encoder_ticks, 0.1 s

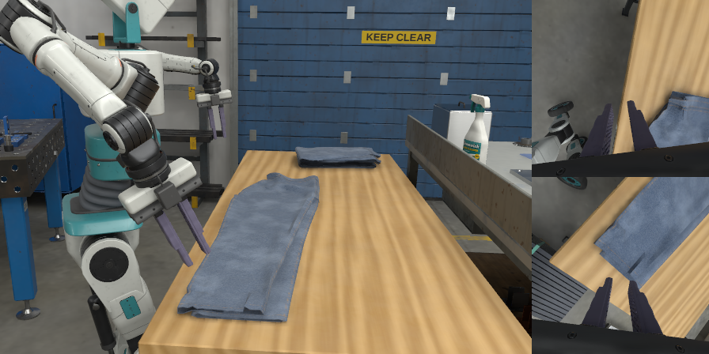R joints 57 147 -102 105 -37 47 -170, 88 -623 151, 42 6 -91, 90 14 42, 28. L joints 120 71 -122 110 -86 77 118, 445 362 182, 14 -2 -99, 98 -15 14, 25. Torso joints 391. Base. Camera -117 -1440 517, 37 89 -26, 92 -38 1
2697,3716,893,3238,1628,2585,116,28,3418,2856,663,3303,1072,2925,3391,25,391,0,0,2048

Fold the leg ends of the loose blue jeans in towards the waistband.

2663,3713,894,3259,1640,2542,193,31,3418,2855,663,3302,1073,2925,3391,25,391,0,0,2048
